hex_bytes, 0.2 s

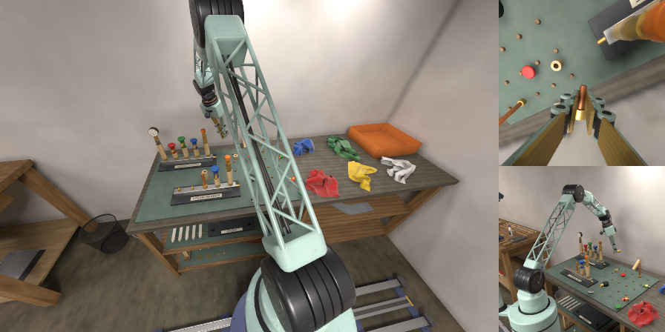R -175 584 992, 18 97 18, -88 8 47, 13. Base. Head -45 41. Camera 766, 0 66 75, 100 0 0

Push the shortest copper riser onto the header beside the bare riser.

84B7BC68E8AE750662FF4800800800800800
